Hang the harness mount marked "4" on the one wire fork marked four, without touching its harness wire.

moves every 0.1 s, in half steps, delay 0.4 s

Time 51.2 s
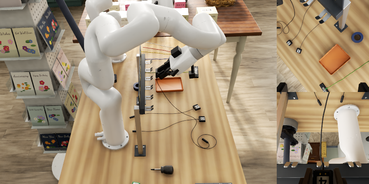C542 R516678479421562502497499400029e472609451 L522661535499595469430521568089e444610626

R478500500
R472502500
R474502502
R474502500
R474500502
R478502500e484500477
R482506501502500500500
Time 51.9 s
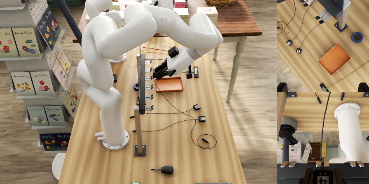C542 R513678479421562502497499400029e469609449 L522661535499595469430521568089e444610626

R488510499
R494512500
R498510500
R500508500
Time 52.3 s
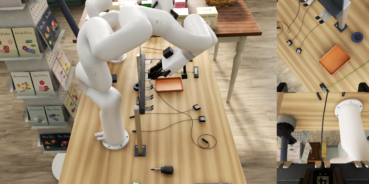C542 R508678479421562502497499400029e465609445 L522661535499595469430521568089e444610626

hold
hold
hold
R500500500500500500529
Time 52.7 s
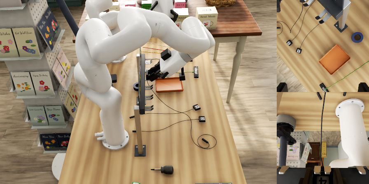C542 R506680479421562502497500400029e464609444 L522661535499595469430521568089e444610626

hold
hold
hold
hold
hold
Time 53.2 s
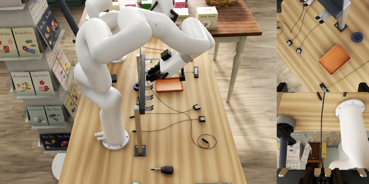C542 R506681479421562502497500400029e464609444 L522661535499595469430521568089e444610626

hold
hold
R506496500
R518488499
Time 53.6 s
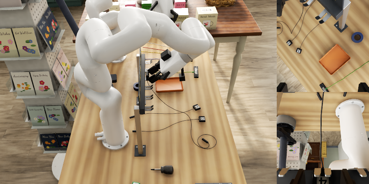C542 R506681479421562502497500400054e464609444 L522661535499595469430521568089e444610626

R530478498
R540468497
R548462500
R552458500
